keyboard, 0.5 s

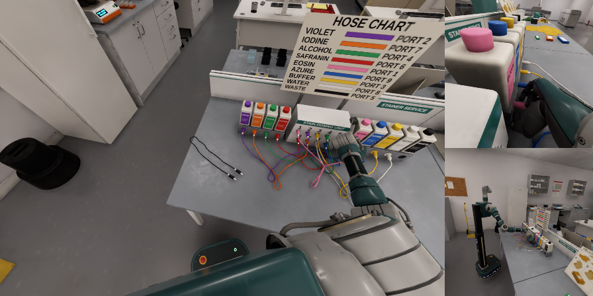R 614 665 431, 20 85 49, 92 0 -38, 12, tips 17 28 108, 17 66 108, 6 44 71, -10 40 63, -22 39 57. Base. Head -15 56. Camera 1515, 0 83 56, 100 0 0

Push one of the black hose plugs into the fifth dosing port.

> a52 r63 s12 q17 x1 thumb -1 3 -2 index 0 -2 0 middle 0 -1 3 ring 0 0 2 little 0 0 2
